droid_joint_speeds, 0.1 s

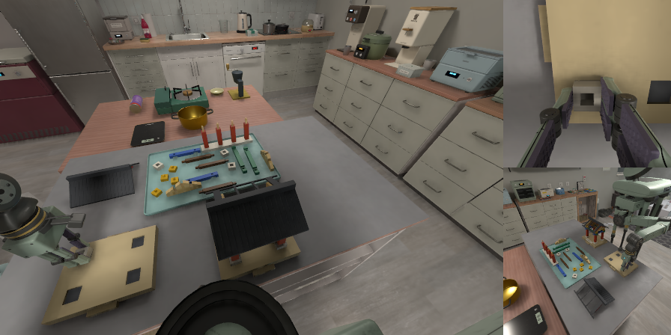R joints -104 102 87 109 77 89 85, 538 348 850, 0 -1 -100, -100 0 0, 29. Torso joints 598. Base. Camera 234 -25 1331, 68 -21 -70, -30 -95 0

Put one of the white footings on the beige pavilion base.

[0.00, -0.02, 0.03, 0.01, 0.03, -0.02, -0.01, 0.83, 0.000, 0.000, 0.000, 0.00]
